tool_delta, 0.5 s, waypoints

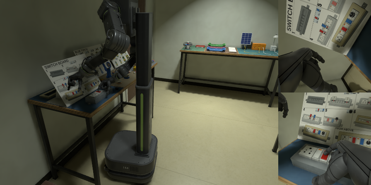R -260 513 1200, -27 77 -58, -92 -3 38, 41, tips 13 3 105, 16 76 105, 5 37 62, -8 34 55, -17 33 50. L -404 429 1030, -20 86 -47, 92 0 -38, 43, tips 12 -1 104, 13 -77 105, 6 -37 62, -8 -34 55, -18 -33 50. Base. Camera 567, 0 40 92, 100 1 0

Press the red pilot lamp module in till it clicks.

R525503470503499502501t500498500i494500500m500500500r500500499l500500500 L499498501500500500499t500500500i500500500m500500499r500500500l500499499 B500500500
